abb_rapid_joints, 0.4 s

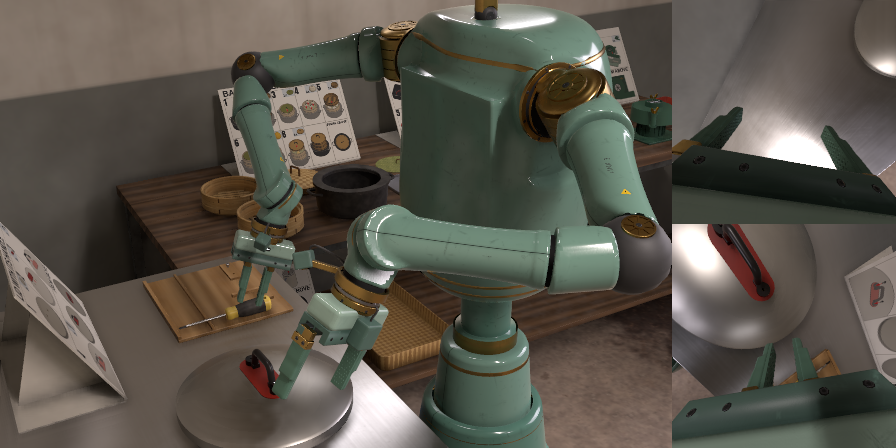R joints 85 41 -126 114 -158 62 8, 414 -192 141, 36 5 -93, 89 -31 33, 25. L joints 58 62 -60 106 -143 83 -51, 521 326 299, 47 -8 -88, -84 -37 -41, 110. Torso joints 472. Base. Camera 875 1126 913, -40 -82 -41, -89 46 -3
T_ROB_R: MoveAbsJ [85.3,40.9,-126.3,114.0,-157.8,62.4,8.3], vmax, fine, tool0;
T_ROB_R: g_MoveTo 24.9;
T_ROB_L: MoveAbsJ [58.3,61.6,-59.5,106.1,-143.4,82.7,-51.4], vmax, fine, tool0;
T_ROB_L: g_MoveTo 110.0;
Set_torso [472.0];
Set_base [0.0,0.0,0.0];

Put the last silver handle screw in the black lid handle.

T_ROB_R: MoveAbsJ [82.8,58.3,-127.6,116.0,-162.6,61.6,11.3], vmax, fine, tool0;
T_ROB_R: g_MoveTo 25.4;
T_ROB_L: MoveAbsJ [58.3,61.6,-59.5,106.1,-143.4,82.8,-51.4], vmax, fine, tool0;
